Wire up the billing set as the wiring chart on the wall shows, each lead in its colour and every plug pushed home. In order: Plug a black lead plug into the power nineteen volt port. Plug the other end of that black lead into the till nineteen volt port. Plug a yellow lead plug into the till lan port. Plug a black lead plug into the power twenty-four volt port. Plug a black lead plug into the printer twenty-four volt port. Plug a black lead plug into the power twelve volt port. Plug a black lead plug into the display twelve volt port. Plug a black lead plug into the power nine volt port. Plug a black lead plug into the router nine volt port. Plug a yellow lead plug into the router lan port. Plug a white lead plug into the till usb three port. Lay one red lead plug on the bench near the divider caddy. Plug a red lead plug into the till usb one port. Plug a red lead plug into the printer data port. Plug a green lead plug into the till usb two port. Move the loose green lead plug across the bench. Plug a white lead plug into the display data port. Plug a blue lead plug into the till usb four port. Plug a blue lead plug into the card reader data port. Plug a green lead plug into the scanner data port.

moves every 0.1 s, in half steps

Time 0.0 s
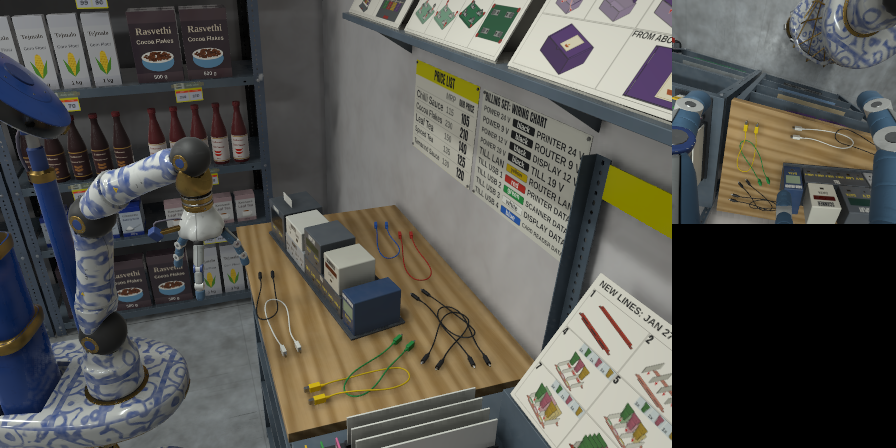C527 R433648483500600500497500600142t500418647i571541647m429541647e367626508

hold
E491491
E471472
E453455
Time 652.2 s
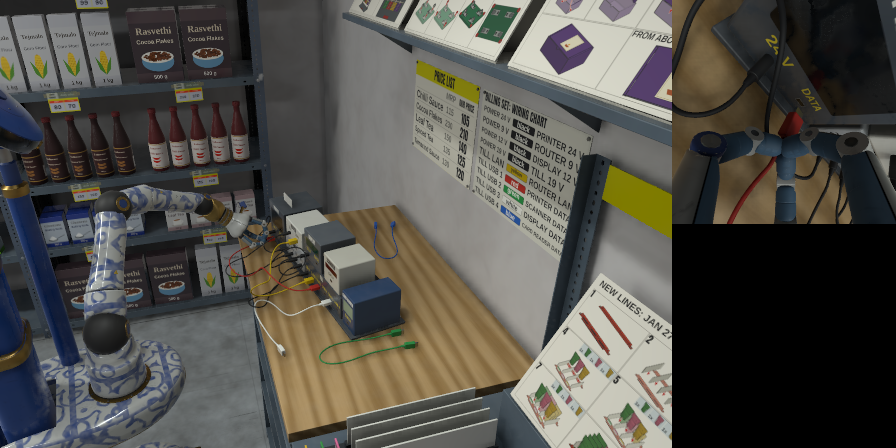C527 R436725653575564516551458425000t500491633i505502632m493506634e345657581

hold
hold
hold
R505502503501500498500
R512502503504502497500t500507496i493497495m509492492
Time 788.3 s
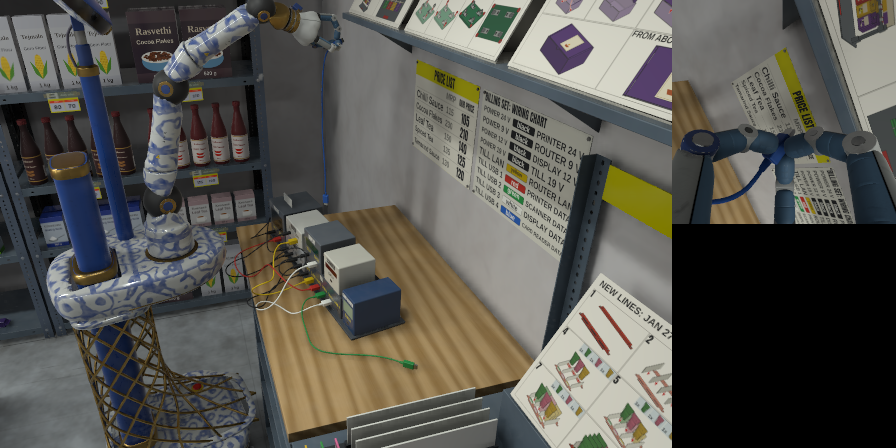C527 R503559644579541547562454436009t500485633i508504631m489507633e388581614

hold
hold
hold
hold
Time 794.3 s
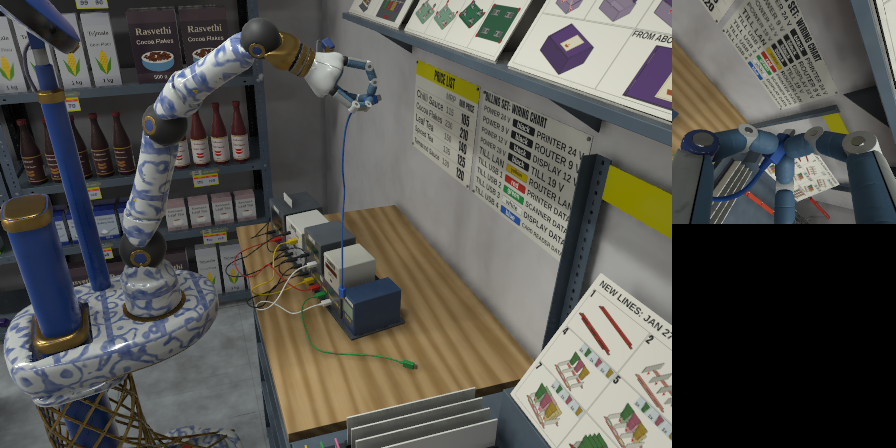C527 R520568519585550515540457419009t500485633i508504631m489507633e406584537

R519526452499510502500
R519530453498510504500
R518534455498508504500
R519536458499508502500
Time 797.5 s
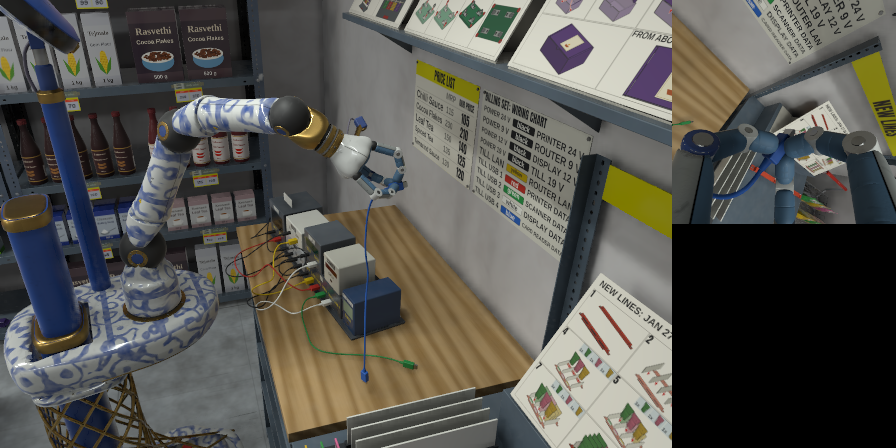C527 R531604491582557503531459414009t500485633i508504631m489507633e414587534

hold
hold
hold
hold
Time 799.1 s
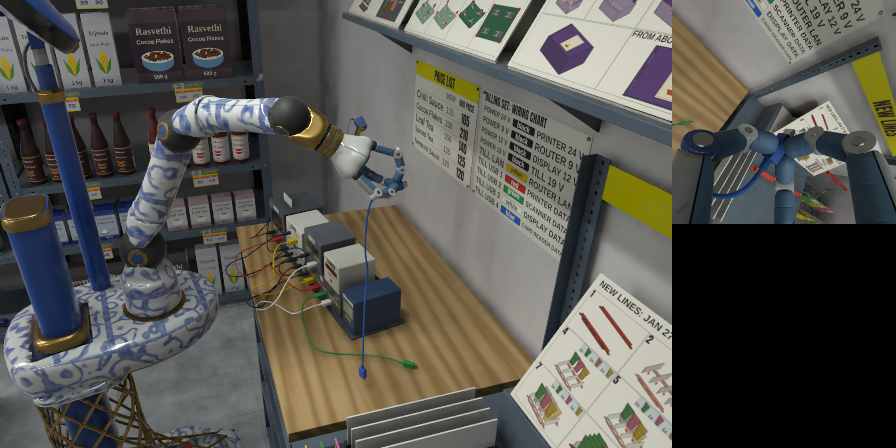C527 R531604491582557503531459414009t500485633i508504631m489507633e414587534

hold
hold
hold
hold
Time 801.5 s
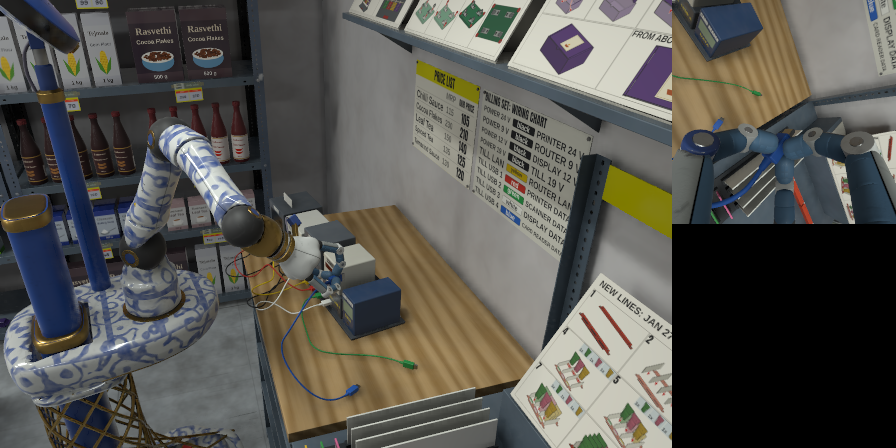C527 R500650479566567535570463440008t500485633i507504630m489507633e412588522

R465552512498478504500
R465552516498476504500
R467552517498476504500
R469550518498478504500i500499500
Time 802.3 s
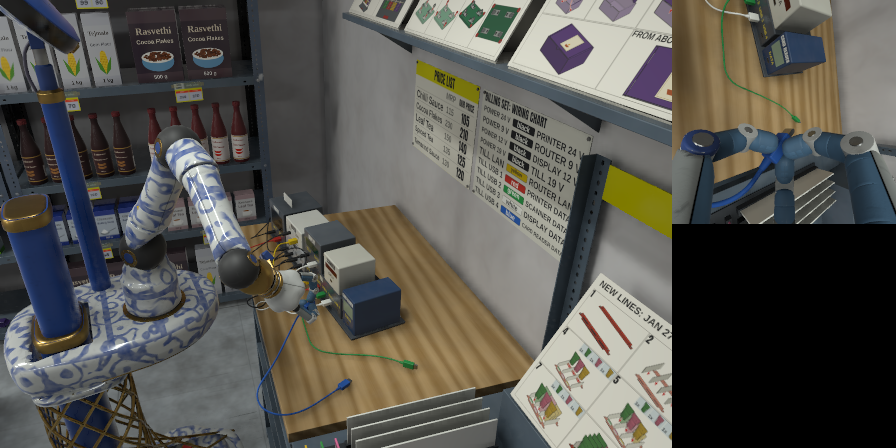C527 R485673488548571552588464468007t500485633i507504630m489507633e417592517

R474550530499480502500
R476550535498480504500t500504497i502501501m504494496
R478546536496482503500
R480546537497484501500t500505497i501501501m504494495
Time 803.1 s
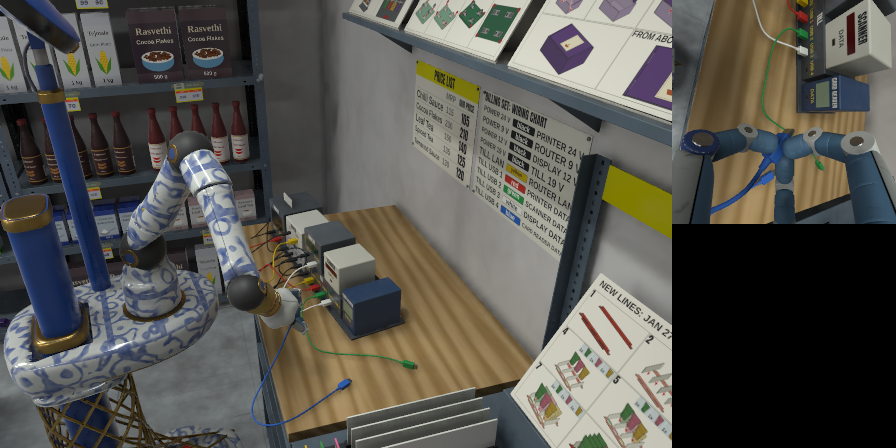C527 R474695505531573562594465494008t500485633i507504630m489507633e423595518

R488524521499490502500i500501500m503494496
R495514511t500504498m503495497
Rt500503498i501500501m502496498
hold
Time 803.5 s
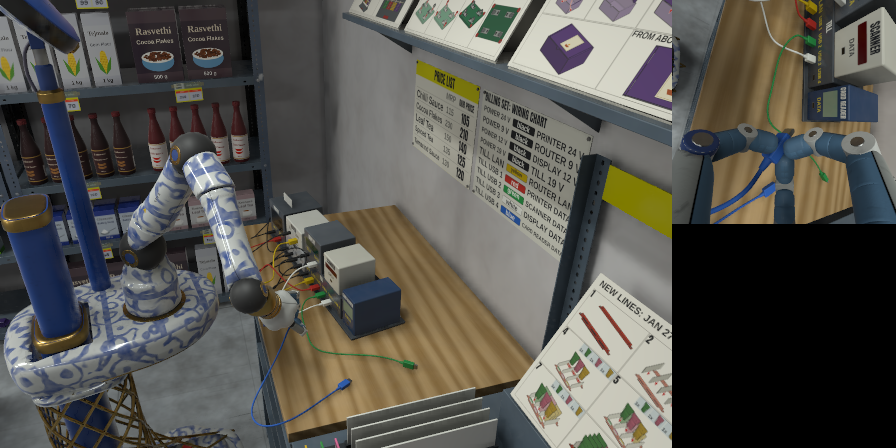C527 R473698507528573562594466498008t500485633i507505630m489507633e424596518

hold
R496510507500496500500
R491522518498492499500
R487534527498488499500
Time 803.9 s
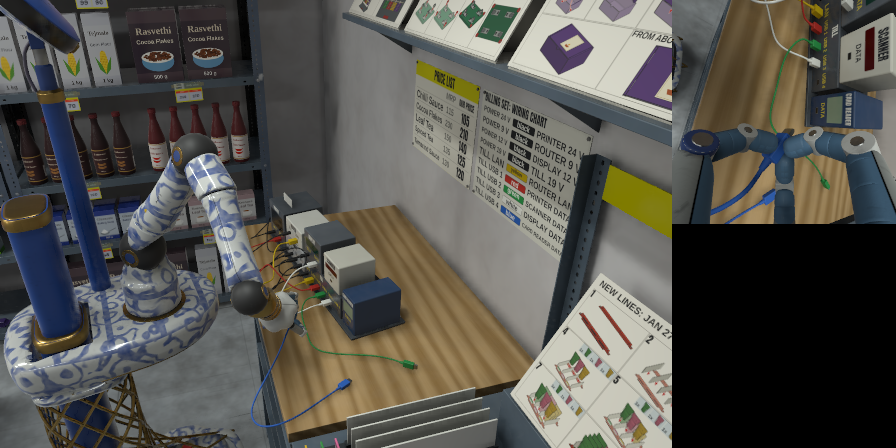C527 R471701510526573563594465502008t500485633i508504631m489507633e425596518

R484542532499486502500
R485546535499484502500
R484548537497484501500
R483548539497484501500
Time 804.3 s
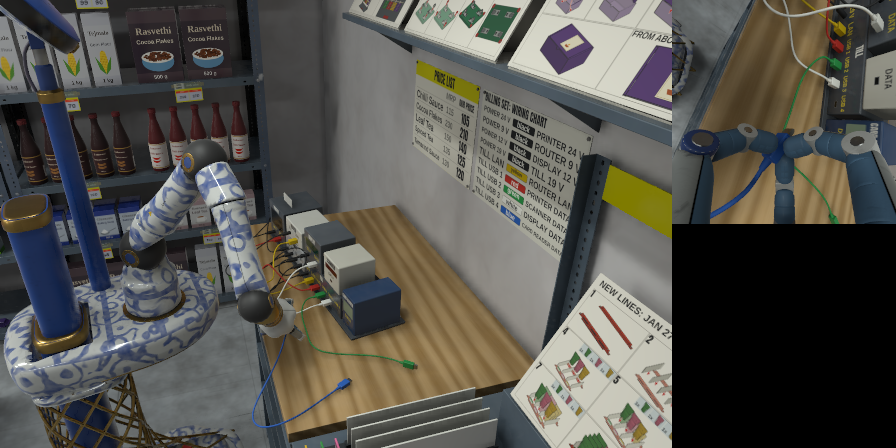C527 R468712518517574565593466513008t500485633i508504631m489507633e429600518

R481548538498484499500t500504498
R483546539500484500500i499500500m503495497
R483544539499484502500t500505497i499500499m504495496
R485540535498486499500t500504498i499500500m503495497
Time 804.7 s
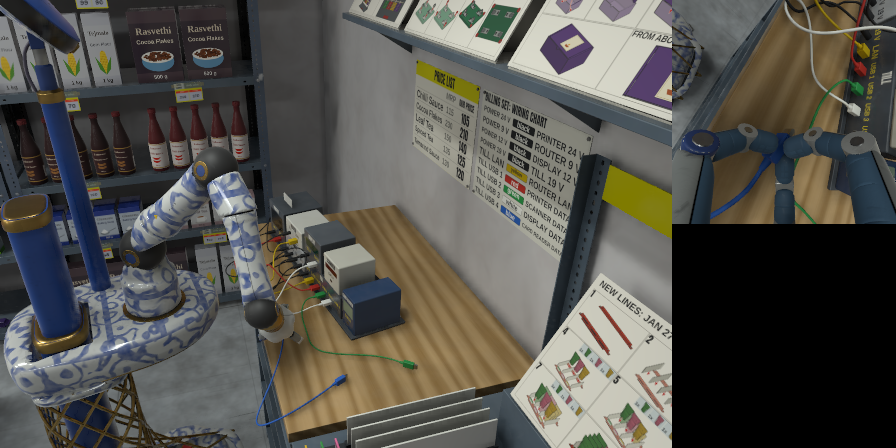C527 R464721526510574566591467524008t500485633i507504631m489507633e435604519

R487536531498488499500t500503498i501501501m502496498e522520509
R490526524500492500500i501500501e520516510
R493520519500494500500
R496510509500496500500
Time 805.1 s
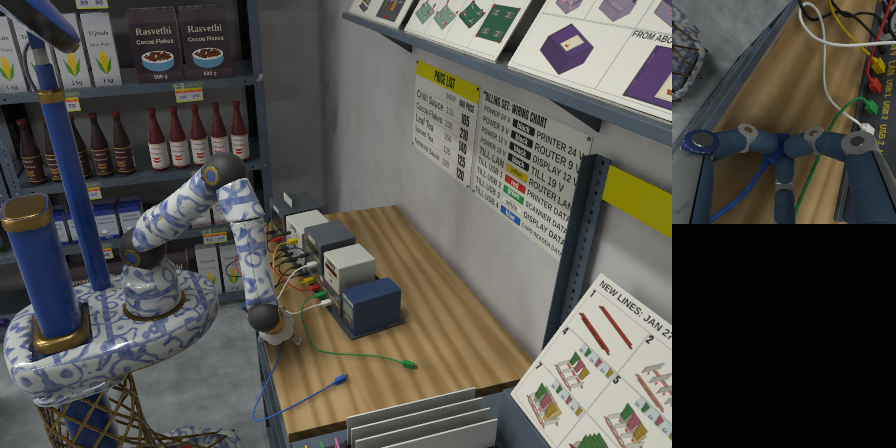C527 R461728532505574567589466530008t500485633i508504631m489507633e439608520

hold
hold
R500508504
R499516506
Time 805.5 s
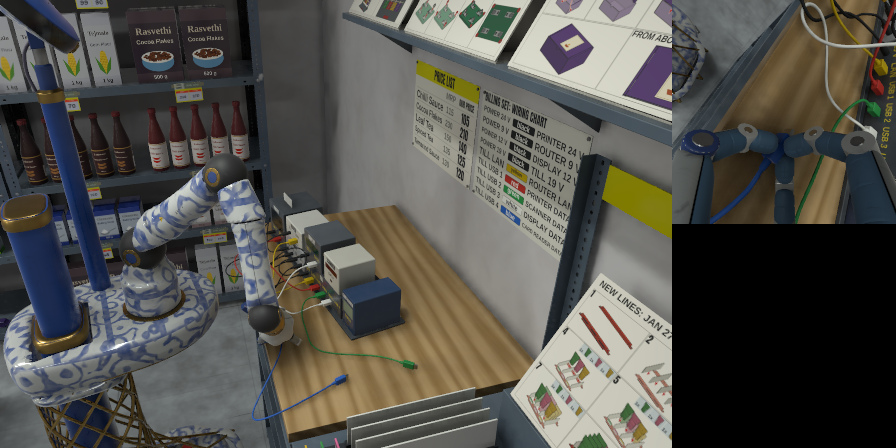C527 R461729532505574567589466531008t500485633i508504631m489507633e439608520

R499516506
R499512506
hold
R499502502
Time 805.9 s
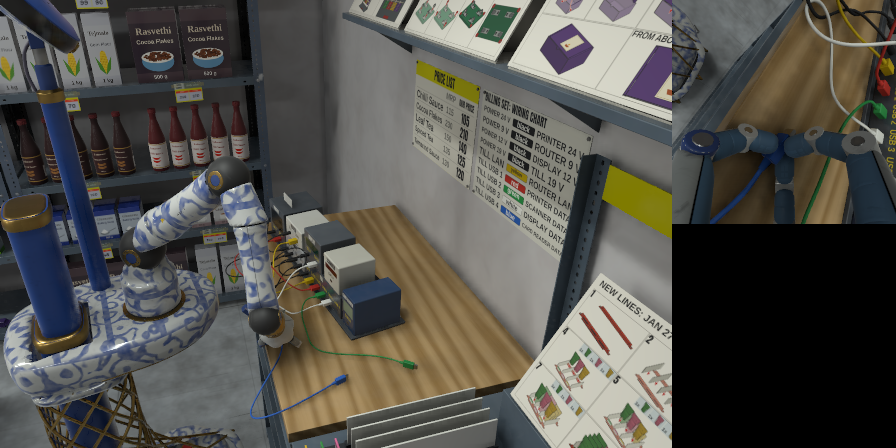C527 R461731533505574567589466531009t500485633i508505631m489507633e441610520

Rt500504498i499500500m503495497
Ri499499499m504495496
Rt500503498m503496497
Rt500501499i499500500m501498499
Rt500499500i501500500m499500500
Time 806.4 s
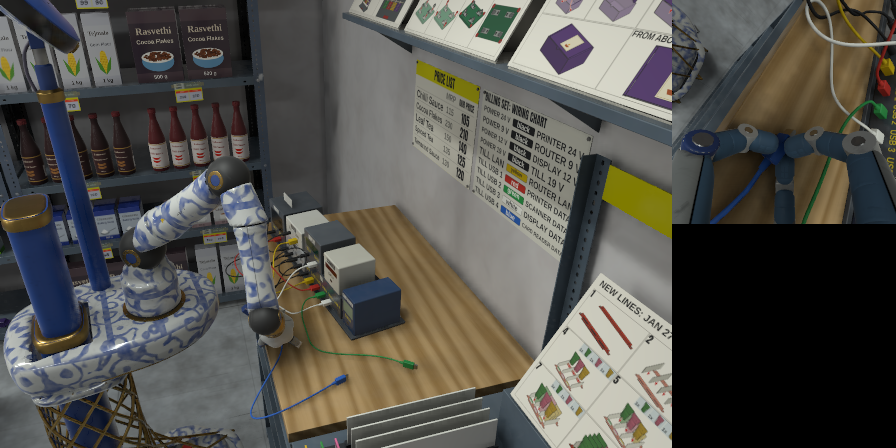C527 R461731533505574567589466531009t500485633i508505631m489507633e441610520

Rt500498500i501501500m499501500
Rt500497500i502501500m498501500
Rt500497500i503502501m497501500
Rt500495500i507504501m494503500
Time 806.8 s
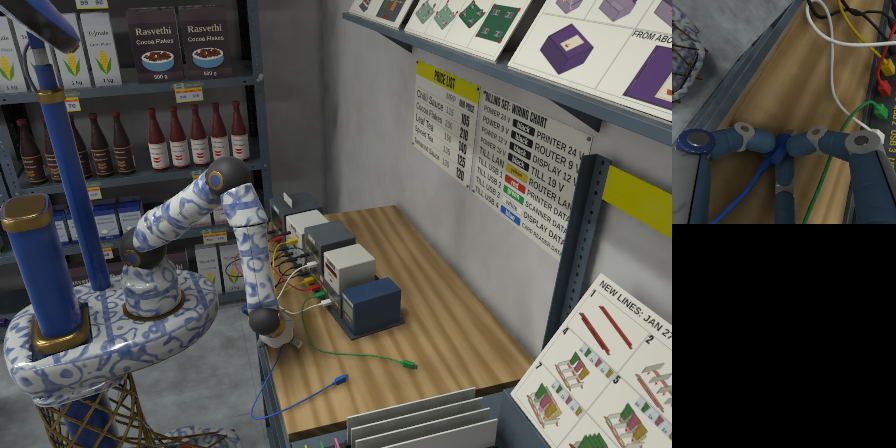C527 R461731533505574567589466531015t500482633i510506631m486508633e441610520

Ri509505501m494503500
Ri507504501
Rt500498500
hold
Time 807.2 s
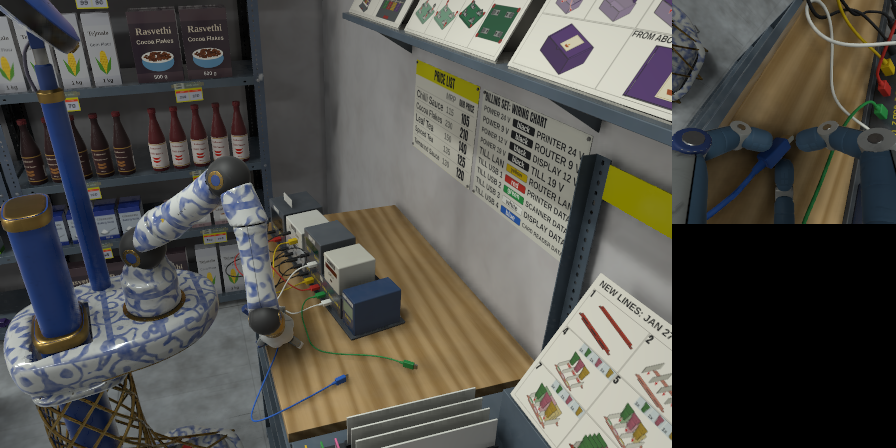C527 R461731533505574567589466531026t500480632i518510632m481511633e441610520

R500496500t500498501
R500492500
R500484500m500499499
R500474500t500501500
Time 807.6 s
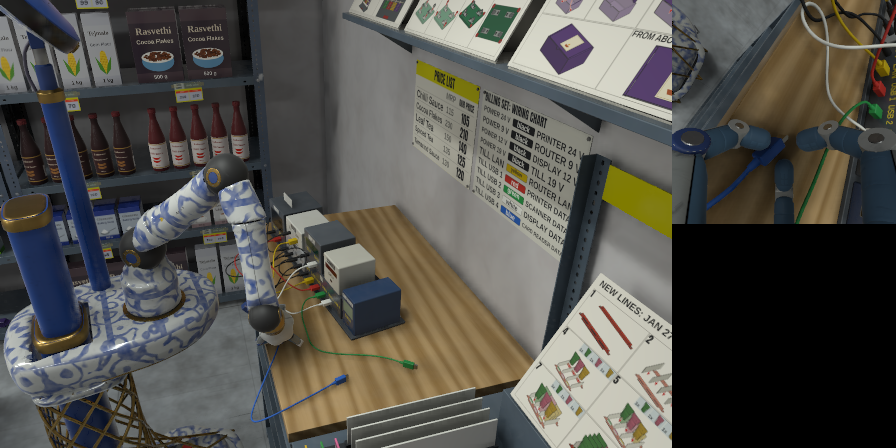C527 R461729533505574567589466531027t500478633i518511632m481511633e440609520

R500464500
R500462500
R500476500
R500492500
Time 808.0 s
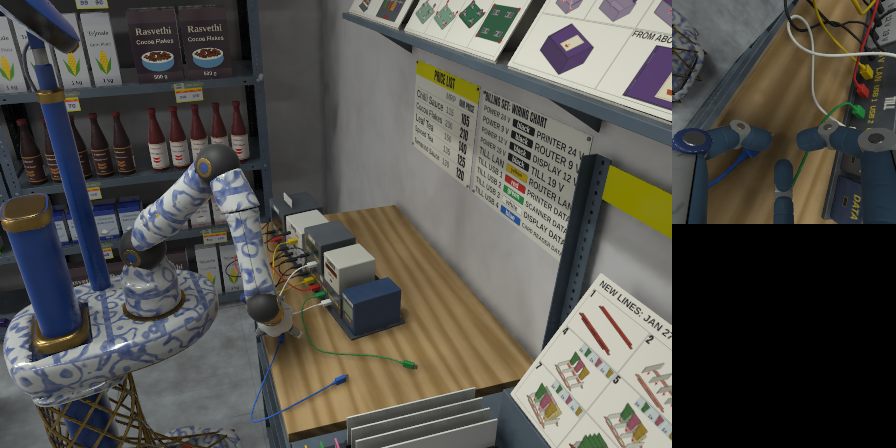C527 R461722533505574567589466531026t500479633i518511632m481510632e435604522

R500498500
hold
R500500500499502502500
R503498499489508508500
R504496500479514514500
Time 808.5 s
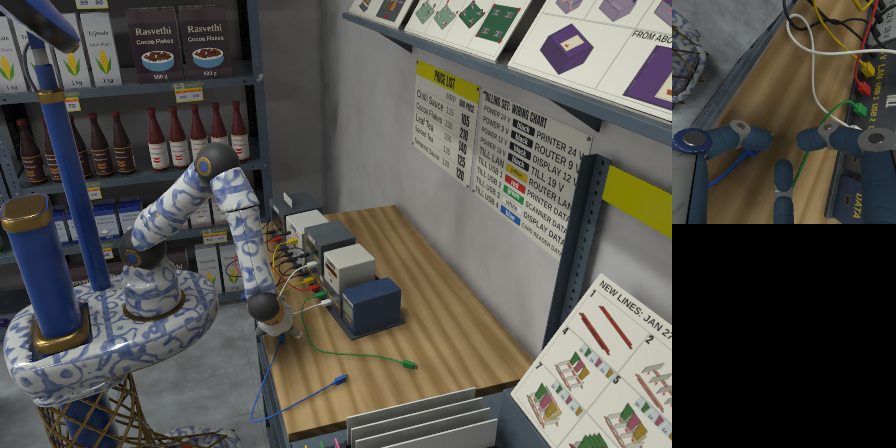C527 R461722533505577564591470529026t500479633i518511632m481510632e435603524

R506496501476516517500
R507496499475516519500
R507496499474514521500
R504496500474514521500
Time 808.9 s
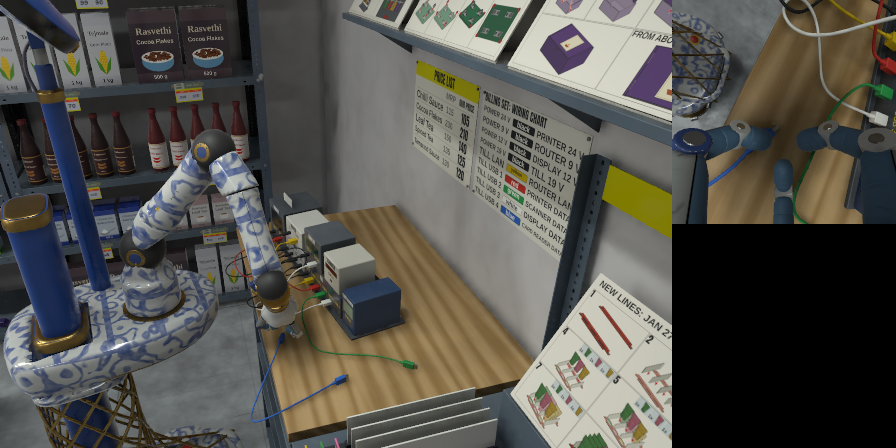C527 R463722532500587548597488522026t500479633i518511632m481510632e431598533

R507496499474514521500
R508498497473512522500
R507498499475512523500
R507498499475512523500e511516555
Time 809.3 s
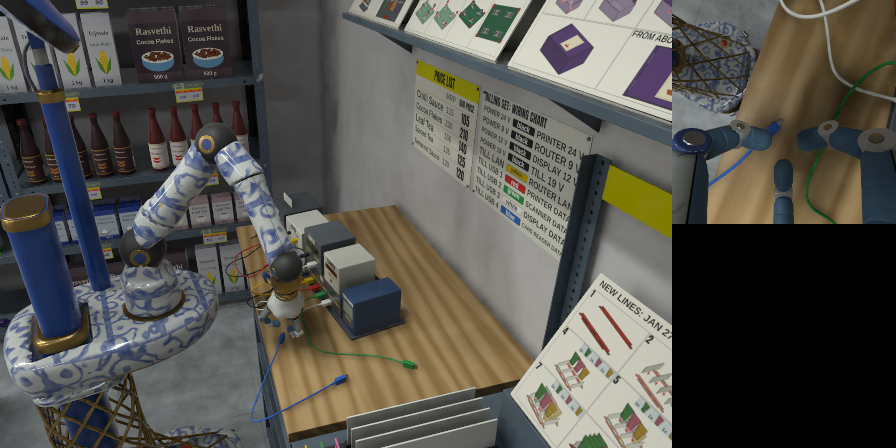C527 R464721531489594531599508513026t500479633i518511632m481510632e431598543

R507496499477510524500
R509498500476508526500
R510498498478506527500
R508498497478506527500
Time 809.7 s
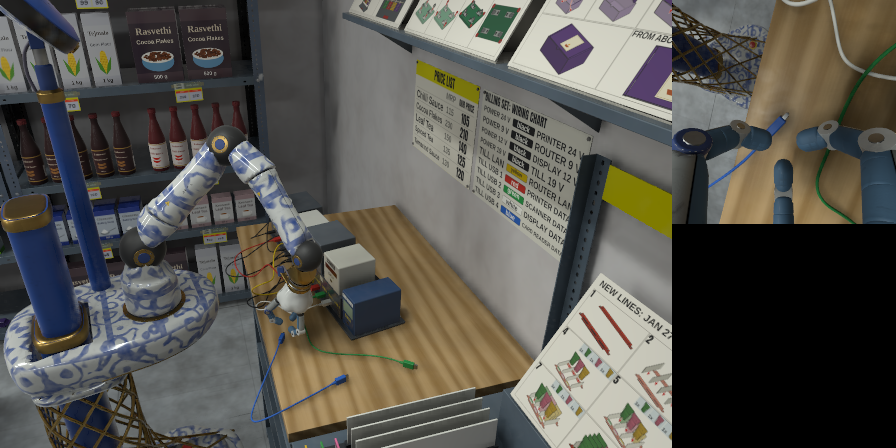C527 R465720530472595516596528503026t500479633i518511632m481510632e436604554

R508498497479506525500
R507500499482504522500
R504500500488502519500
R503500499491502513500
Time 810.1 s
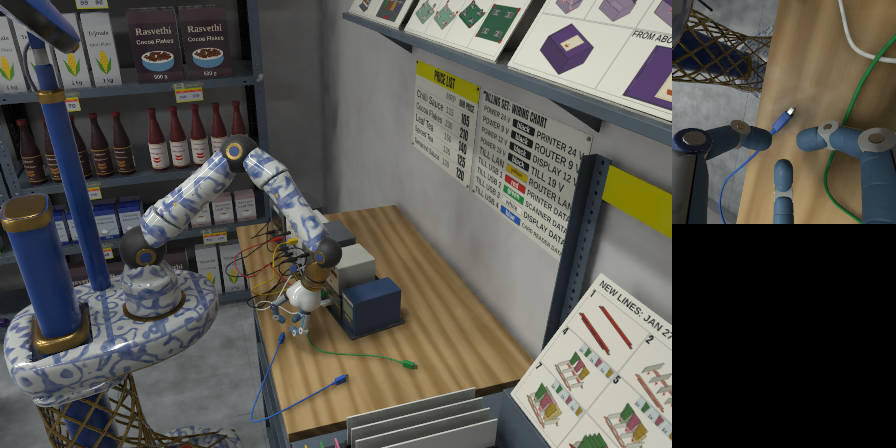C527 R466720529456590505590544495026t500479633i518511632m481510632e441612560

R503500499494502508500
hold
hold
hold
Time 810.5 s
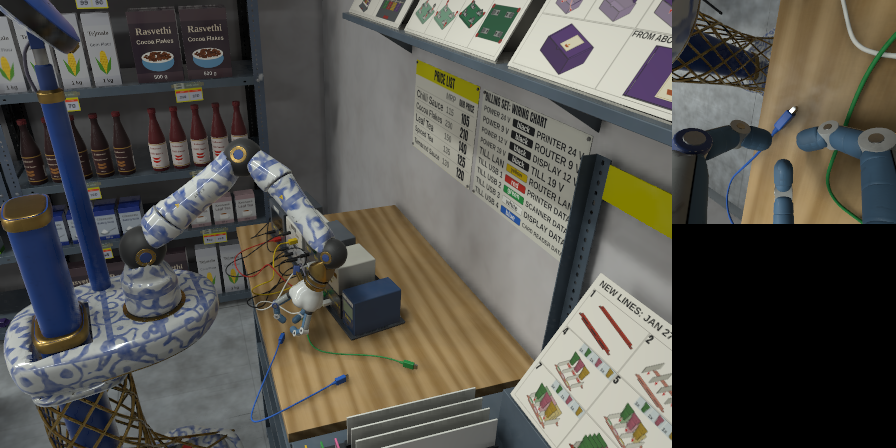C527 R467720529453588503588547493026t500479633i518511632m481510632e442614561

R501500498
R502500496 B500501500
R503500495 B500503500
R504500493 B500505500
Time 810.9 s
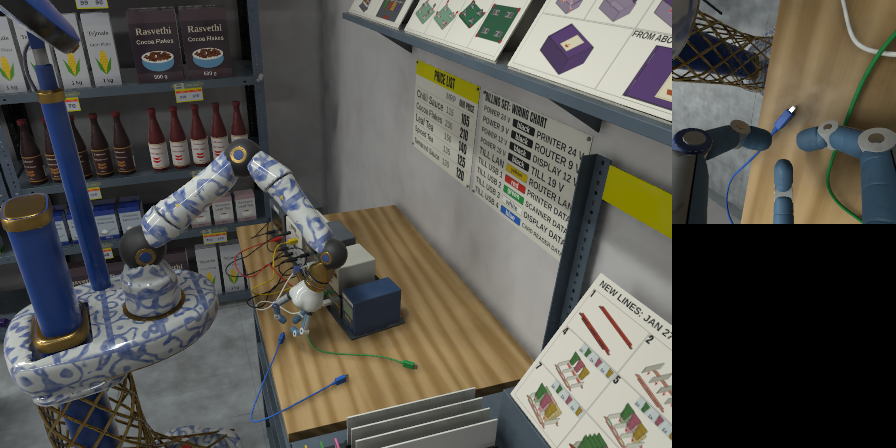C527 R467720529453588503588547493026t500479633i518511632m481510632e442614561

R505500489 B499506500
R507498486 B499507500
R508498484 B500509500
R511500483 B500510500
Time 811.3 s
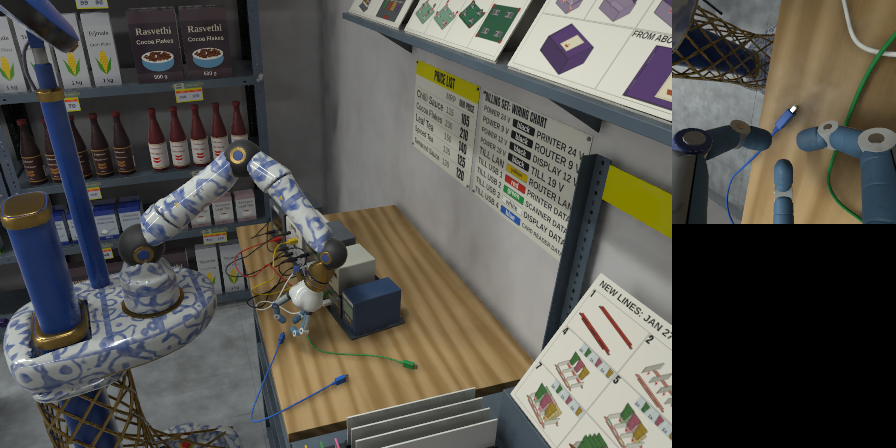C527 R467720529453588503588547493026t500479633i518511632m481510632e442615562

R512500481 B499511500
R512500477 B499513500
R512500475e512514490 B500514500
R514500476e512514490 B500514500
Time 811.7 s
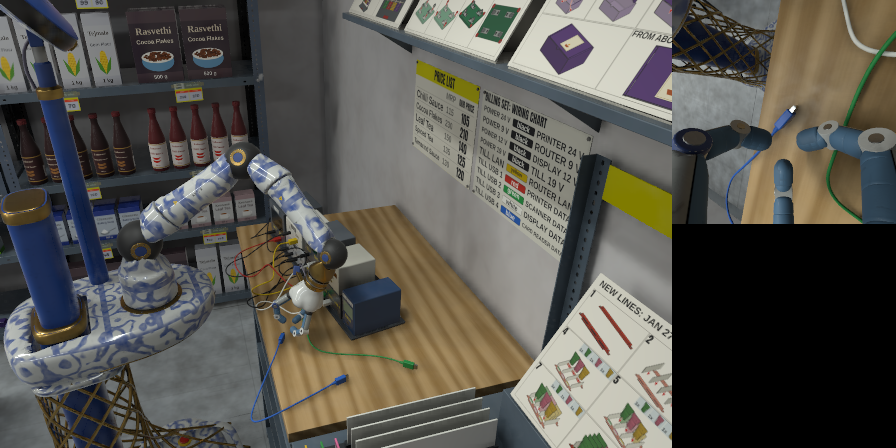C527 R467720529453588503588547493026t500479633i518511632m481510632e442617564

R515500474e512512486 B499515500
R514498471e512512484 B499516500
R513500473 B499516500
R516500472 B499516500
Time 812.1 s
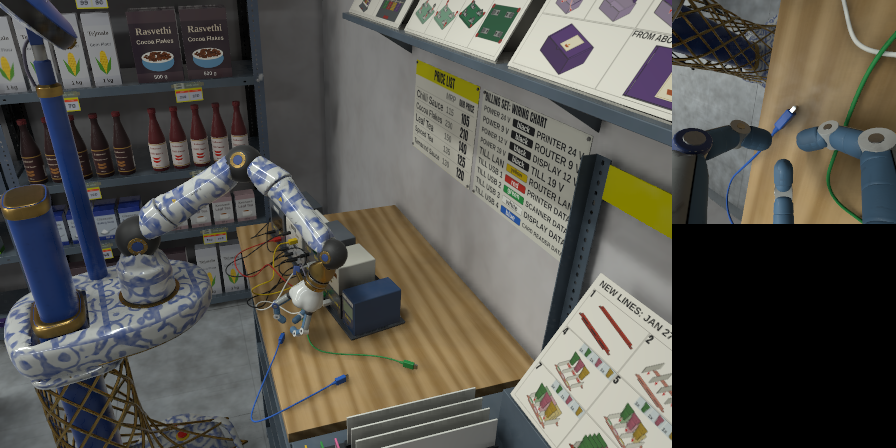C527 R467720529453588503588547493026t500479633i518511632m481510632e441620567

R517500470 B499516500
R514500471 B499517500
R514500471 B499516500
R516498472 B500516500
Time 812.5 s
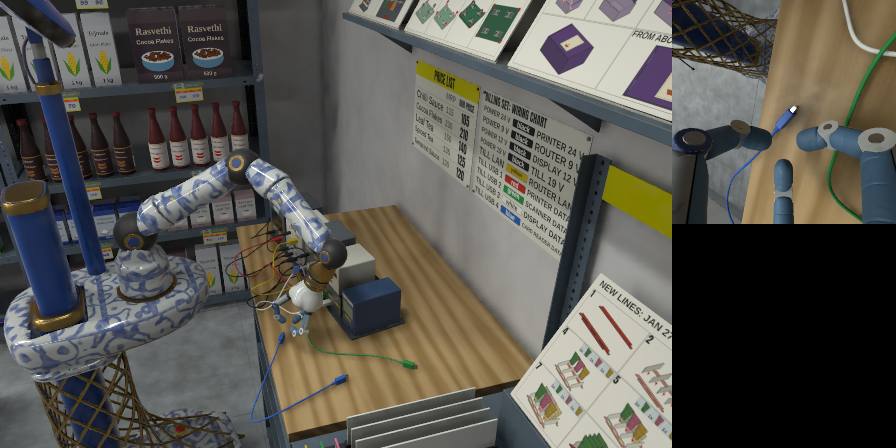C527 R467720529453588503588547493026t500479633i518511632m481510632e440623569

R516500472 B500515500
R514500476 B499515500
R512500475 B499514500
R512500477 B499513500
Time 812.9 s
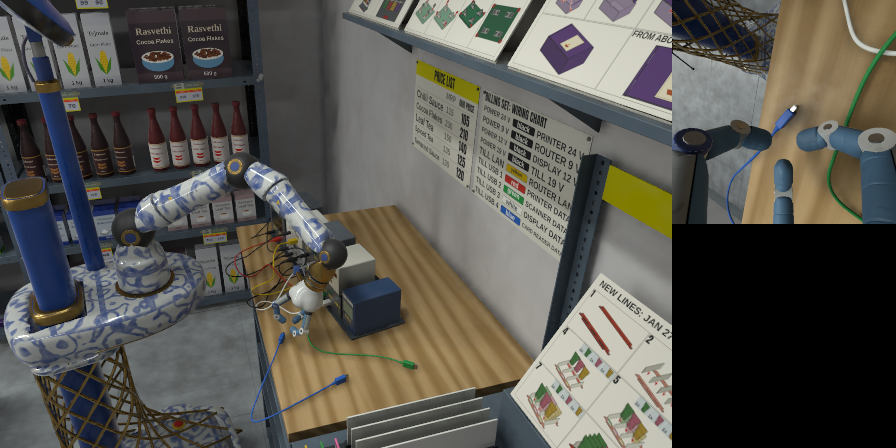C527 R467720529453588503588547493026t500479633i518511632m481510632e439626570

R512500481 B499512500
R509500482 B500510500
R508500484 B500509500
R509500487 B500508500
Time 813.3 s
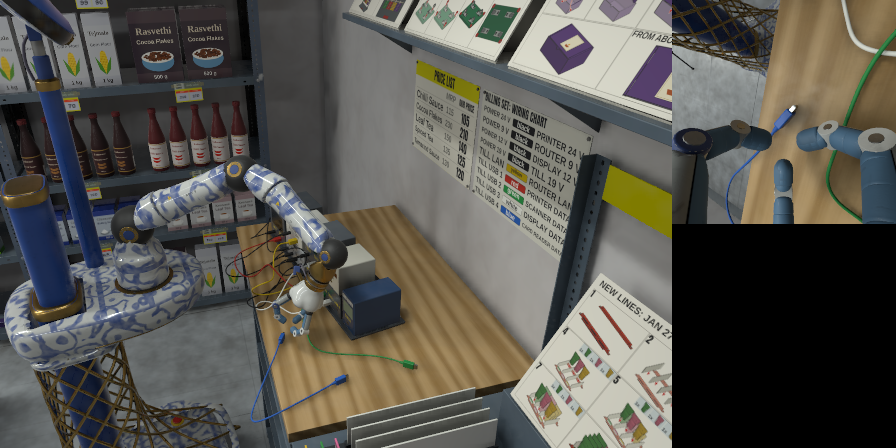C527 R467720529453588503588547493026t500479633i518511632m481510632e438628571

R505500489 B500507500
R504500491 B499505500
R504500493 B499504500
hold
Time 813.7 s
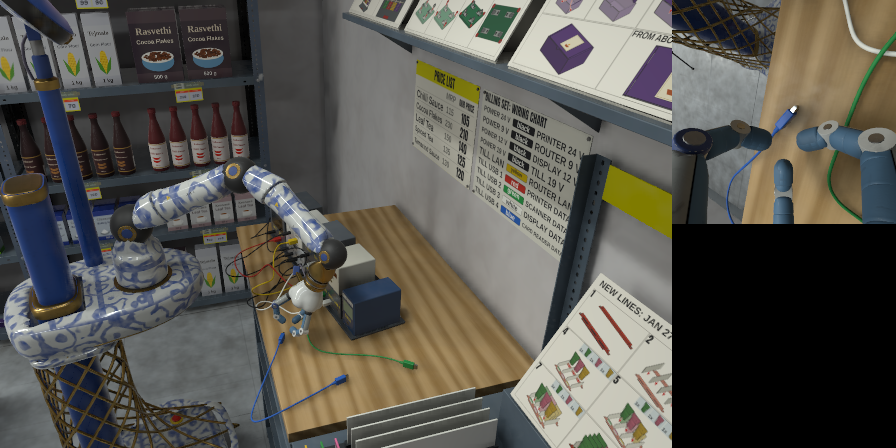C527 R466720529453588503588547493026t500479633i518511632m481510632e437629571

hold
hold
hold
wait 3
R500498500
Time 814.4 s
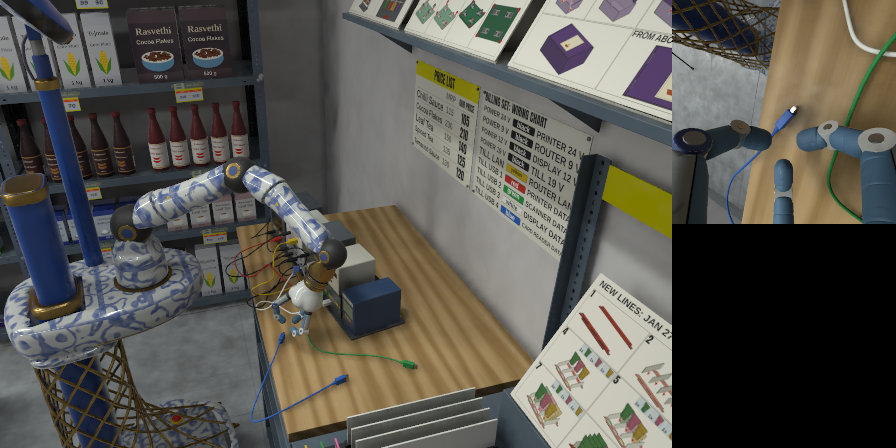C527 R467720529453588503588547493026t500479633i518511632m481510632e437629571

Re497504501
Re495508502
Re493512501
Re493514501
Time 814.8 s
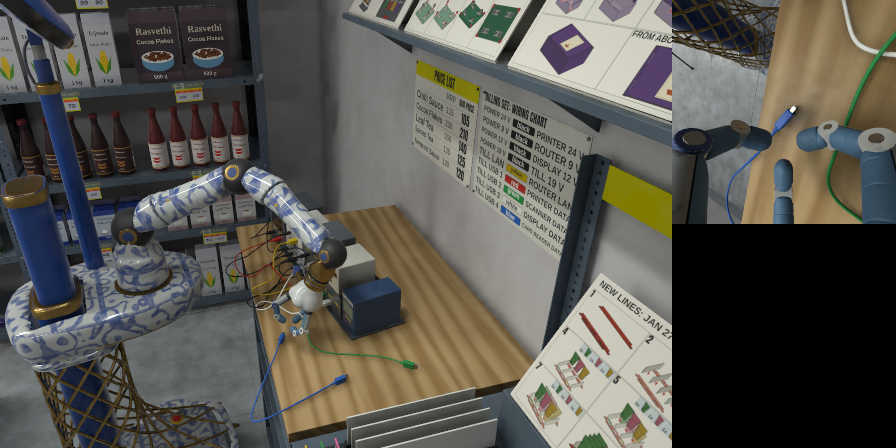C527 R467720529453588503588547493026t500479633i518511632m481510632e436631571

Re492518503
Re490520502
Re489522499
Re491522500
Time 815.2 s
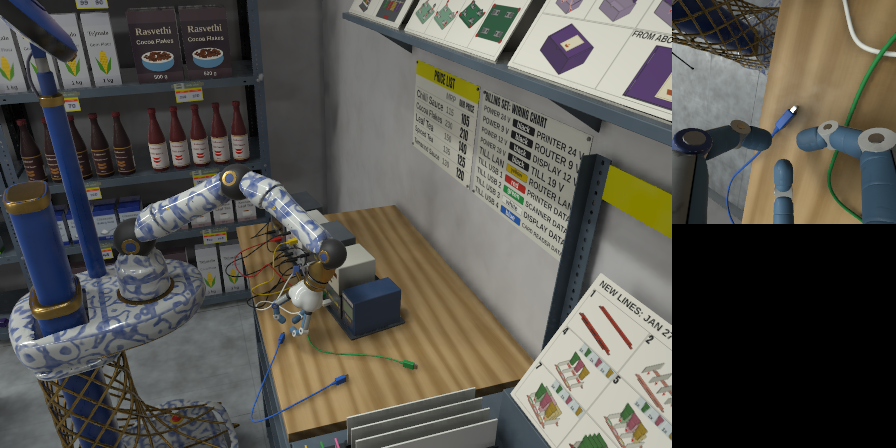C527 R467720529453588503588547493026t500479633i518511632m481510632e434635572

Re491522500
Re491522500
Re493522501
R498500499e494518499
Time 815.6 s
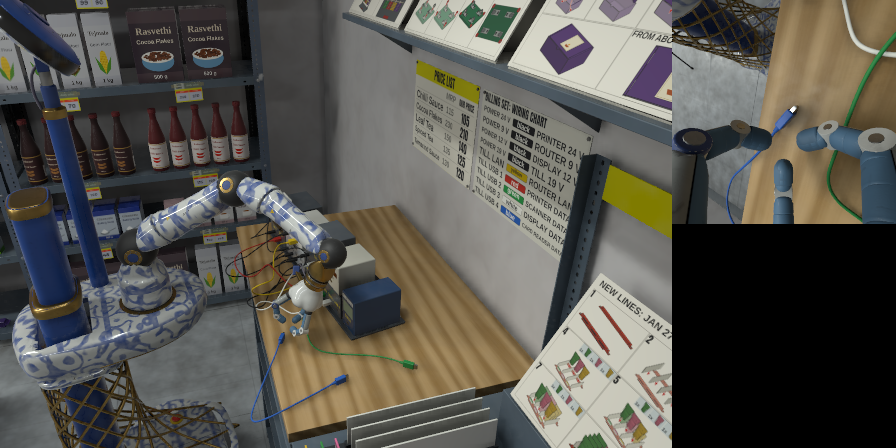C527 R467720529454588503588547493026t500479633i518511632m481510632e432640572

Re496512498
hold
hold
hold
hold
